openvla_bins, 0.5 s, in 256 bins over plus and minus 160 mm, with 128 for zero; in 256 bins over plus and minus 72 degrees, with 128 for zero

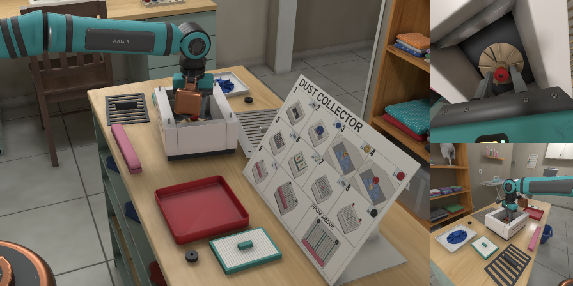R -61 -85 1435, 0 84 54, 100 1 -2, 38. Camera 775, 1 -84 -54

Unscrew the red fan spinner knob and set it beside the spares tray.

128 128 128 128 164 152 89
